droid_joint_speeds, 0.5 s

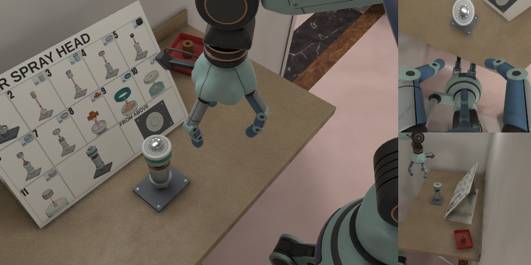R joints -17 -18 116 -3 72 125, 280 78 260, 0 0 -100, -30 -95 0, 85, tips 0 -50 146, 44 25 147, -44 25 147. Torso joints 214. Base. Camera 105 475 790, 29 -54 -79, -88 -48 0

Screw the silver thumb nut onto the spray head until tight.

done
